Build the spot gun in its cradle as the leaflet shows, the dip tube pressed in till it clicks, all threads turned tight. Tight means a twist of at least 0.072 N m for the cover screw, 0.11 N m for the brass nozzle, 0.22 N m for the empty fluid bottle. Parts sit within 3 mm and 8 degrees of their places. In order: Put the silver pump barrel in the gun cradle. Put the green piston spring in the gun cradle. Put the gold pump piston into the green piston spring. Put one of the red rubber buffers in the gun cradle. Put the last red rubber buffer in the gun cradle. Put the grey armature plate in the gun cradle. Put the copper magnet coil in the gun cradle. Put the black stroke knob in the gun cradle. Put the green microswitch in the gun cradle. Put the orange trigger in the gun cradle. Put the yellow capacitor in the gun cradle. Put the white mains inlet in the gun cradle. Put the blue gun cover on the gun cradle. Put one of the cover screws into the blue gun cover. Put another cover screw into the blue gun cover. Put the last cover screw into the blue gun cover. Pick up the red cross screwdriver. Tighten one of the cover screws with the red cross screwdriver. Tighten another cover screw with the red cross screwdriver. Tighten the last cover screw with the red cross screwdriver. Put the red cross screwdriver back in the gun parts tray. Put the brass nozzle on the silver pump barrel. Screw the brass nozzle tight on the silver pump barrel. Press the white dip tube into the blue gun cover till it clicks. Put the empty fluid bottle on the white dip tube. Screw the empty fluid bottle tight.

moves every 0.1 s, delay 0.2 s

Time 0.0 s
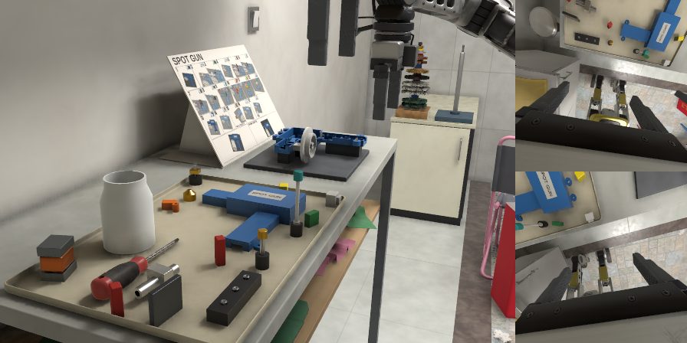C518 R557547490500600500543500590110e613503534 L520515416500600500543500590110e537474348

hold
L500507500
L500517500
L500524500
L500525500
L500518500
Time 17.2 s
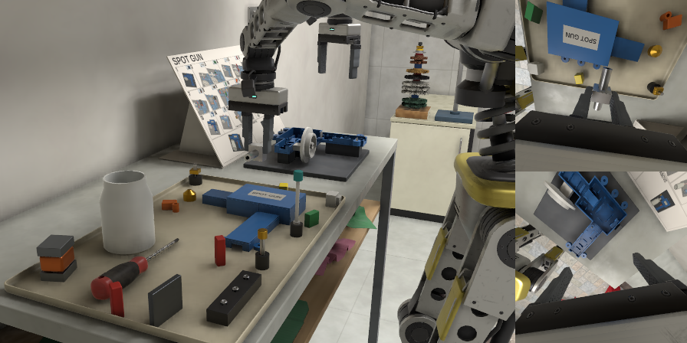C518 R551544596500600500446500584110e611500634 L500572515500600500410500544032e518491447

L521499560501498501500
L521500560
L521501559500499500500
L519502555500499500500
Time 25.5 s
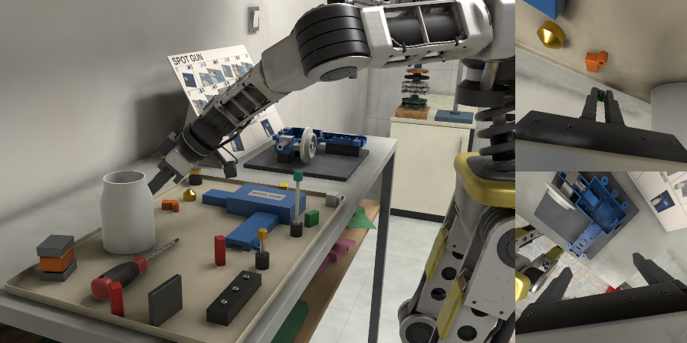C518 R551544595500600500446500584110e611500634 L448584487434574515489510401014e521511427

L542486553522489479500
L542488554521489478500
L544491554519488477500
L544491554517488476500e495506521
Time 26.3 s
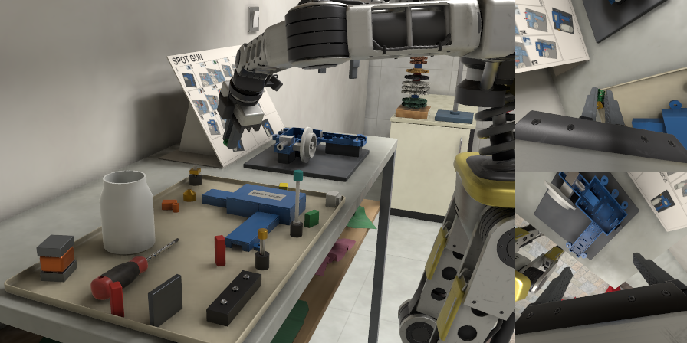C518 R551544596500600500446500584110e611500634 L486572533479586547547551428014e518509438

L544497553509488471500
L544498553508488471500
L543501552506489471500
L540505548504490473500
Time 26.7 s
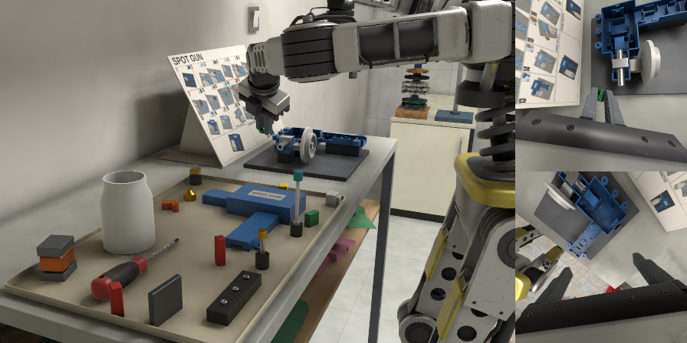C518 R551544596500600500446500584110e611500634 L505570557506581558578532447014e517516453

L529509534502493480500
L516510519502496489500
L507508508501498494500
L504505504500499497500
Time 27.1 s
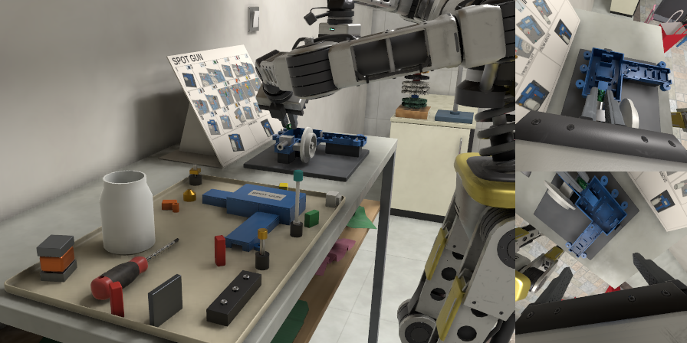C518 R551544596500600500446500584110e611500634 L520572574525573563591505458014e521525468

L502503503500500499500
hold
L500500500
L500500500500500500500
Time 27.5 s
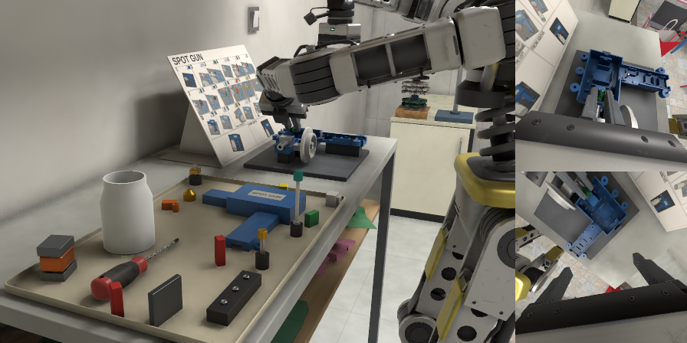C518 R551544596500600500446500584110e611500634 L523575576528571564592500460014e523527471

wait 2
L500503500
L501506500500500499500
L501508500
L500509500
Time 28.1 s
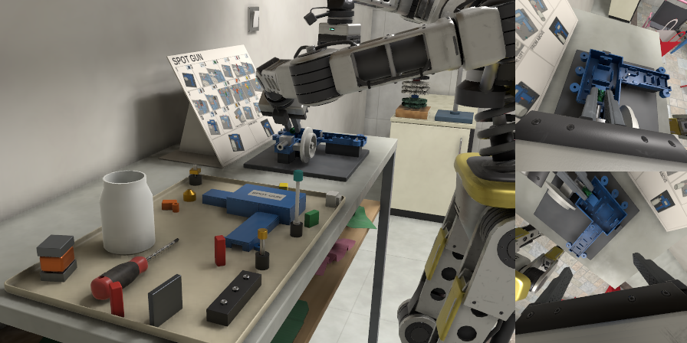C518 R551544596500600500446500584110e611500634 L523576577528571564592500460014e523528471

L500507500
L500504500500500500510
L500502500500500500508
hold
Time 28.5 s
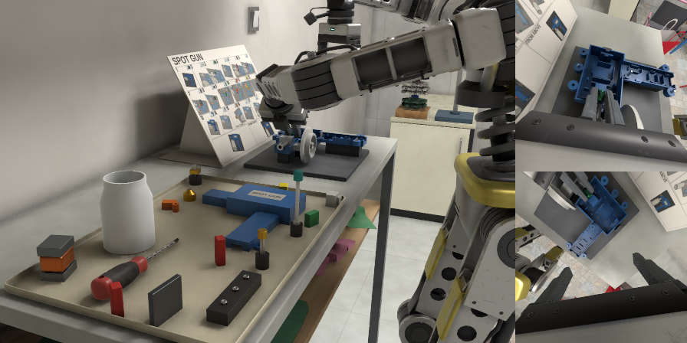C518 R551544596500600500446500584110e611500634 L523579577529571564592499460016e524530472

hold
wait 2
L500493500
L500485500
L500478500
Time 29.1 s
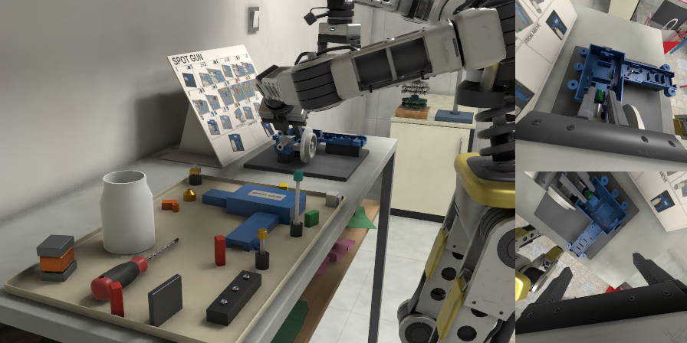C518 R551544596500600500446500584110e611500634 L523579577529571564592499460022e524530472

L500475500
L500477500
L500482500
L500490500
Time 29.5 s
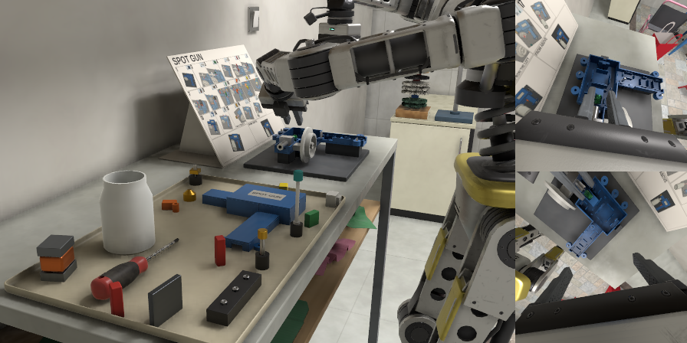C518 R551544596500600500446500584110e611500634 L523569577529571564592499460022e522525471

L500497500
hold
hold
B500500497
B500500487
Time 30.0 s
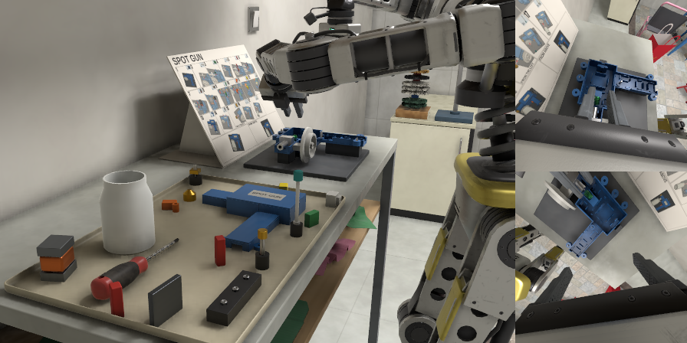C518 R551544596500600500446500584110e611500634 L523566577529571564592499460022e521523471

B500500473
L501500501 B500500459
R501500501 B500500447
L501500501 B500500439
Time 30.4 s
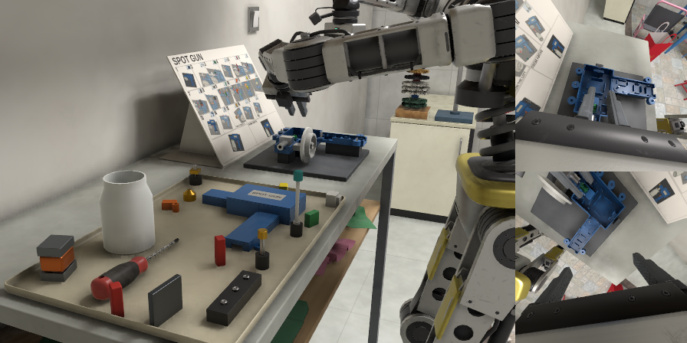C518 R556544599500600500451500587110e616500634 L527566582533571563589499455022e520523474

B500500433
B500500429
R501500500 B500500428
B500500431
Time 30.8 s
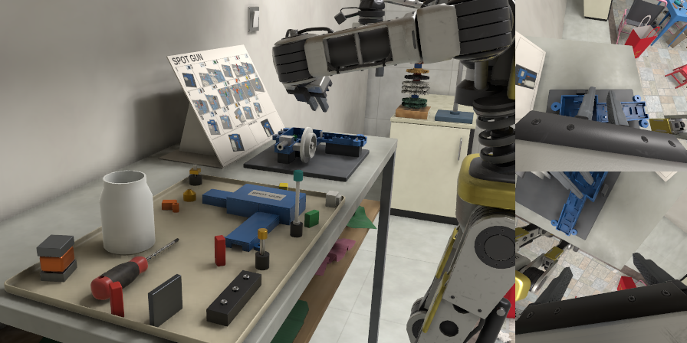C518 R576544609500600500469500595110e640500631 L544566597544571555579499438022e517523492

R500500500 B500500436
B500500445
B500500455
B500500468
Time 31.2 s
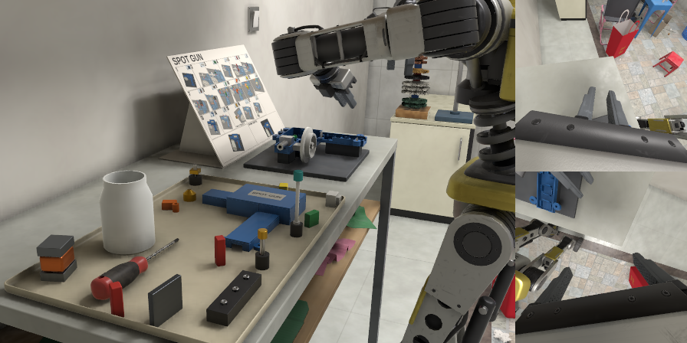C518 R599544615500600500489500599110e668500623 L566566610555571545564499423022e517523514

R499500500 B500500482
L499500499
R498500500 L498500499
hold
